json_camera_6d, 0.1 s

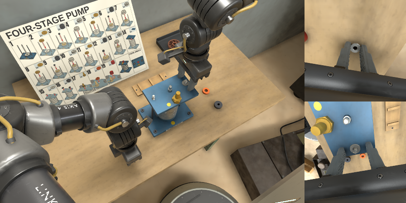R 105 -65 686, -3 49 87, -50 -76 41, 44. L -80 172 732, -3 49 87, 50 76 -41, 21. Camera 739, 3 -49 -87
{"right": {"position": [0.105, -0.065, 0.686], "rotation": [-0.866, 0.423, -0.265, -0.498, -0.763, 0.412], "gripper": 0.044}, "left": {"position": [-0.080, 0.172, 0.732], "rotation": [0.863, -0.428, 0.270, 0.505, 0.759, -0.411], "gripper": 0.021}}

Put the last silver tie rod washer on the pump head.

{"right": {"position": [0.105, -0.076, 0.666], "rotation": [-0.866, 0.423, -0.266, -0.499, -0.763, 0.411], "gripper": 0.044}, "left": {"position": [-0.077, 0.158, 0.713], "rotation": [0.863, -0.428, 0.270, 0.505, 0.759, -0.411], "gripper": 0.010}}
